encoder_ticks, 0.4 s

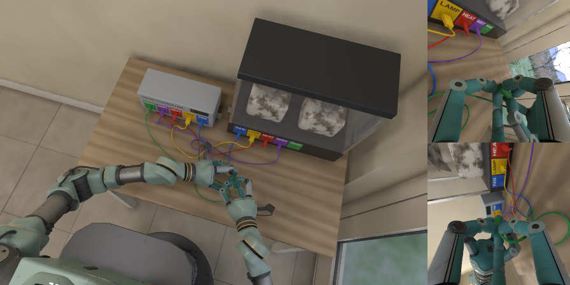R joints -10 38 -13 134 33 -48 -115, 449 -200 143, 84 40 -37, -52 42 -74, 4, tips 0 -12 133, 7 3 132, -8 5 133. L joints 39 12 -67 97 52 -35 -172, 473 -196 133, 32 -88 -34, 12 -32 94, 9, tips 0 15 131, 8 -7 131, -9 -8 132. Torso joints 434. Base. Camera 184 -168 1101, 36 7 -93, 28 -96 4
1930,2479,1902,3572,2422,1505,734,4,0,-12,133,7,3,132,-8,5,133,2496,2187,1283,3152,2635,1645,90,9,0,15,131,8,-7,131,-9,-8,132,434,0,0,2048

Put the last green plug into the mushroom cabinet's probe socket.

1932,2480,1900,3571,2424,1505,734,3,0,3,122,-11,-6,115,12,-7,116,2496,2186,1283,3152,2635,1643,91,29,0,22,131,21,-12,132,-20,-12,132,434,0,0,2048
